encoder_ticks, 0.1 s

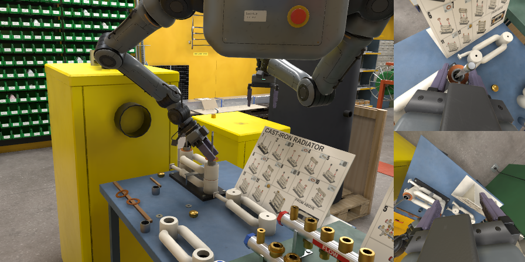R joints 30 -12 -28 79 11 -112 19, 535 6 347, 0 0 -100, 0 -100 0, 94. L joints 40 57 -86 95 -35 11 21, 344 181 169, -3 -67 -74, -100 5 -1, 50. Torso joints 680. Base. Camera -940 15 608, 95 17 -26, 18 -98 3
2394,1907,1734,2945,2175,778,2270,94,2502,2694,1070,3132,1654,2169,2292,50,680,0,0,2048

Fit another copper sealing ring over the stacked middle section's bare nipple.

2394,1907,1734,2945,2175,778,2270,94,2498,2686,1068,3119,1657,2172,2286,46,680,0,0,2048
